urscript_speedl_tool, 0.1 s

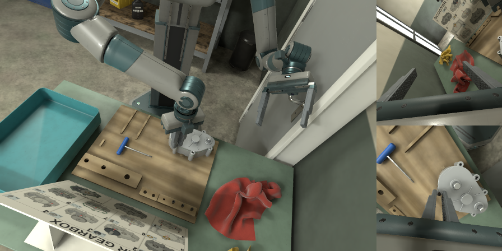R 81 680 422, 0 100 0, 91 0 42, 15. L 375 489 413, -28 36 -89, -57 68 46, 128. Base. Camera 757, 14 79 59, 98 -18 0

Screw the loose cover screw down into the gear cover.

speedl(in_tool([0.000, 0.000, 0.000, 0.00, 0.00, 0.00]), a=5) # right
rq_move(226) # right
speedl(in_tool([0.000, 0.000, 0.000, 0.00, 0.00, 0.00]), a=5) # left
rq_move(0) # left
set_base([0.000, 0.000, 0.00])
